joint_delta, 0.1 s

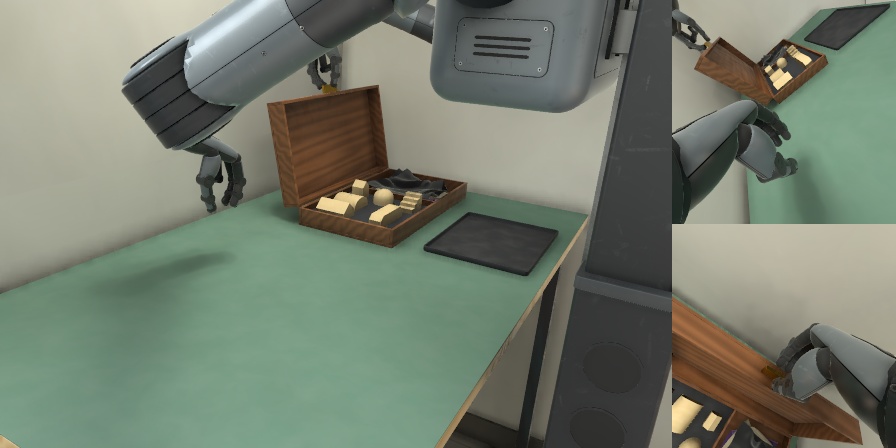R joints 32 54 -9 81 53 -84 9, 630 -462 1067, -21 1 -98, 98 -2 -21, 18, tips 17 30 124, 25 64 125, 6 64 125, -13 40 67. L joints 45 33 -54 86 81 -62 -46, 550 8 901, -1 0 -100, 3 100 0, 30, tips 17 -24 123, 26 -70 125, 6 -70 125, -13 -40 67. Torso joints 761. Base. Camera -128 745 1224, 48 -81 -34, -85 -52 4

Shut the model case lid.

R495499501502499503500501t500500500i500500500m500499500r500500500 L500500500500500500500499t500500500i500500500m500500500r500500500 B500500500
